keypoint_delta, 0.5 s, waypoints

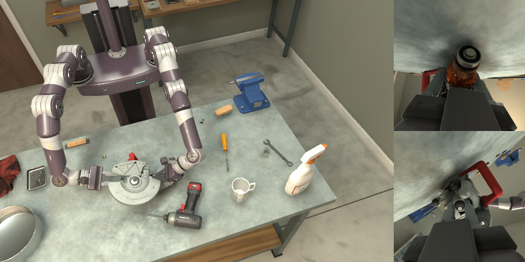R -345 1025 570, 95 30 10, 4 -41 91, 26. L -206 1073 585, -76 62 -17, 13 -11 -99, 62. Base. Camera 2007, -3 78 62, 100 3 0

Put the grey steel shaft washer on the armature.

R482493500498504497500504497 L500500500498501509501499489 B500500500
